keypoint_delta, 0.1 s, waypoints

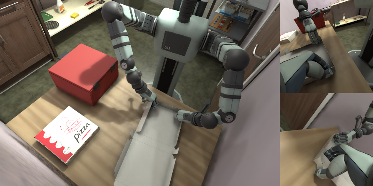R 114 775 501, -1 100 -1, 93 0 -36, 46, tips 13 10 105, 18 69 106, 4 68 105, -11 69 102. L 297 777 436, 23 86 46, 96 -13 -24, 0, tips 13 -29 105, 15 -39 100, 4 -41 100, -8 -74 101. Base. Camera 800, 7 81 59, 100 -8 0

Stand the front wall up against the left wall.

R500500500506500497494500502t500503500i500497500m500497500r500497500 L499501500501500500501500499t500501500i500499500m500500501r500499500 B499500500
